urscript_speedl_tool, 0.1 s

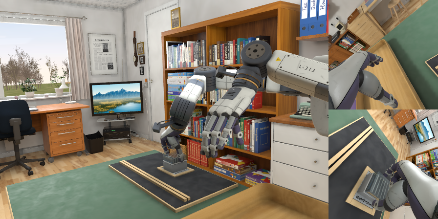R 23 314 948, 21 97 15, -57 0 82, 44, tips 15 6 124, 15 87 126, 6 43 69, -10 41 60, -22 40 55. L 132 175 591, 0 100 0, 82 0 58, 96, tips 15 12 123, 21 -106 124, 4 -106 125, -13 -107 122, -28 -104 102. Camera 382, -1 14 99, 100 4 0

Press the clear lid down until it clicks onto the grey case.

speedl(in_tool([-0.018, -0.001, -0.068, 0.00, 0.00, 0.00]), a=5) # right
rq_move(139) # right
set_thumb([0.000, 0.000, 0.000]) # right
set_index([0.000, 0.000, 0.000]) # right
set_middle([0.000, 0.000, 0.000]) # right
set_ring([0.001, 0.004, 0.009]) # right
set_little([0.003, -0.005, 0.015]) # right
speedl(in_tool([0.000, 0.000, 0.000, 0.00, 0.00, 0.00]), a=5) # left
rq_move(0) # left
set_thumb([0.000, 0.000, 0.000]) # left
set_index([0.000, 0.000, 0.000]) # left
set_middle([0.000, 0.000, 0.000]) # left
set_ring([0.000, 0.000, 0.000]) # left
set_little([0.000, 0.000, 0.000]) # left
